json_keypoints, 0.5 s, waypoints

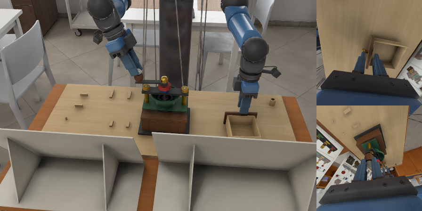R 522 -102 227, 11 44 -89, -96 26 1, 18. L 512 263 89, 0 0 -100, 100 5 0, 24. Base. Camera 1393 53 787, -78 -7 -63, -9 100 0
{"right": {"points": [508.4, -154.8, 334.1, 540.4, -106.9, 227.2, 503.7, -96.9, 227.4]}, "left": {"points": [512.7, 262.7, 209.2, 534.5, 264.2, 89.1, 490.2, 261.9, 89.3]}, "base": [0.0, 0.0, 0.000]}

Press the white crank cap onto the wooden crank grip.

{"right": {"points": [507.0, -156.0, 341.0, 546.4, -109.1, 234.6, 496.4, -94.7, 235.1]}, "left": {"points": [512.8, 262.8, 209.1, 534.2, 264.2, 89.1, 490.6, 262.0, 89.2]}}
